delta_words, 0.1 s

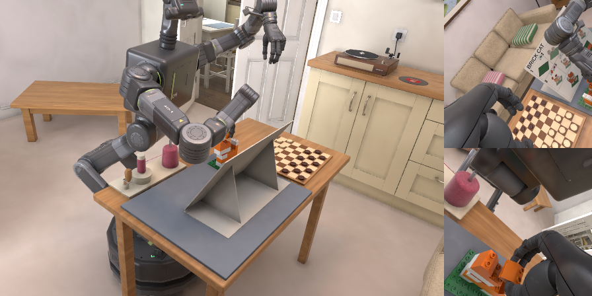R 71 619 1240, 17 97 17, -72 1 69, 27, tips 16 24 125, 24 66 126, 6 66 125, -10 43 56, -22 42 51. L 226 358 1431, 0 100 -1, -38 1 92, 46, tips 15 -16 124, 24 -77 125, 6 -77 125, -10 -40 66, -21 -39 60. Base. Camera 785, 4 49 87, 100 -8 0

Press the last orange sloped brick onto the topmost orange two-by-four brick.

R left 1 down 9 away 1 ccw 2 close 15t501523494i499489497m500489496r500500501l500499501 L right 0 tipaway 0 open 1t500500500i500500500m500500500r500500499l501500500 B500500500
